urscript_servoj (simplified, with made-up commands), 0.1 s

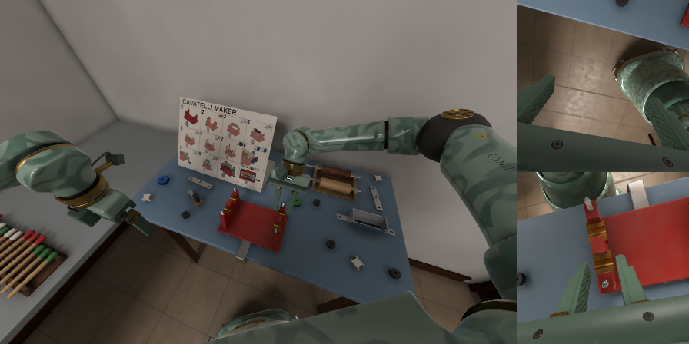R joints 92 36 -110 91 -86 86 -130, 406 -142 105, -46 28 -84, 51 86 0, 32. L joints 123 58 -126 126 -111 83 10, 392 260 193, 1 -1 -100, -50 -87 1, 110. Torso joints 331. Base. Camera 147 -15 585, 66 -13 -74, -19 -98 0
right: servoj([1.6017, 0.6367, -1.9128, 1.5923, -1.5008, 1.4954, -2.2627])
right: rq_move(182)
left: servoj([2.1399, 1.0046, -2.2025, 2.1933, -1.9410, 1.4446, 0.1741])
left: rq_move(0)
set_torso([0.331])
set_base([0.000, 0.000, 0.0000])

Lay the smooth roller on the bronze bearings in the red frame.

right: servoj([1.6752, 0.7409, -1.8723, 1.8096, -1.5397, 1.4257, -1.9477])
right: rq_move(166)
left: servoj([2.1403, 1.0052, -2.2027, 2.1948, -1.9417, 1.4448, 0.1751])
set_base([0.000, 0.000, 0.0002])
